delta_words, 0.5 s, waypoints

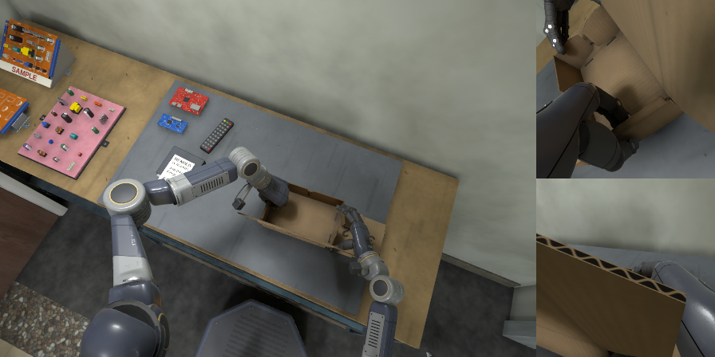R 201 1015 253, -62 68 39, 31 -25 92, 96, tips 15 -18 120, 21 111 121, 5 113 122, -14 115 118, -28 108 99. L 12 1042 344, -13 99 8, -93 -15 35, 3, tips 16 -34 123, 22 -52 122, 6 -52 120, -10 -43 52, -22 -42 51. Base. Camera 1949, 0 93 38, 100 0 0

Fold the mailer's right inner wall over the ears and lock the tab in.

R right 1 down 1 away 2 tipaway 0t500502501i500500500m493501500r507494502l499503498 L left 1 down 20 near 2 tipnear 1 close 3t504468485i499509496m499507497r500500504l500500500 B500500500
